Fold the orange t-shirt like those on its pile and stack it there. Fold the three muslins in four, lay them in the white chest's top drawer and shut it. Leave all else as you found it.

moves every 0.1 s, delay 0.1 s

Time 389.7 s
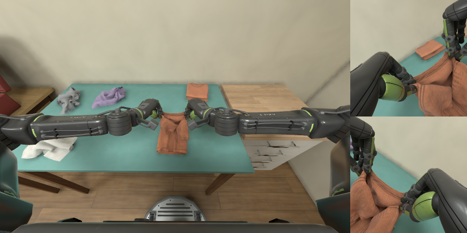C548 R513600349468588536475455586000t515534624i521547624m503547625r487547621l472549609e609557299 L482600349532587536475545414000t515463625i521450626m504449626r487453622l472451609e386561294 E500548

R500502505
hold
hold
hold
hold
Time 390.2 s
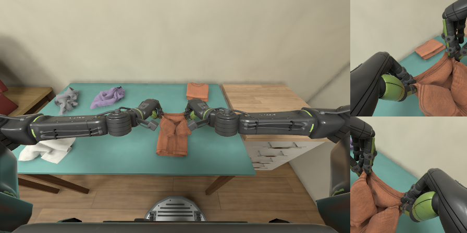C548 R513601347468588535475456586000t515534624i521547624m503547625r487547621l472549609e609557295 L482601347532588536475544414000t515463625i521450626m504449626r487453622l472451609e386561290 E500548

hold
hold
hold
hold
hold
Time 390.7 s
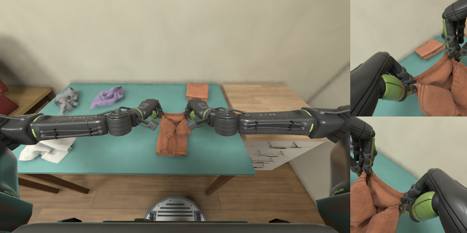C548 R513601347468588535475456587000t515534624i521546624m503547625r487547621l472549609e609557295 L482601347532588535475544414000t515463625i521450626m504449626r487453622l472451609e386561290 E500548

hold
hold
hold
hold
hold
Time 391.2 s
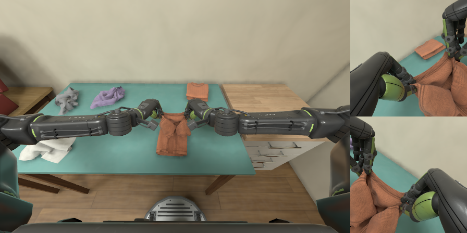C548 R513601347468588535475456587000t515534624i521546624m503547625r487547621l472549609e609557295 L482601347532588535475544414000t515463625i521450626m504449626r487453622l472451609e386561290 E500548

hold
hold
hold
hold
hold
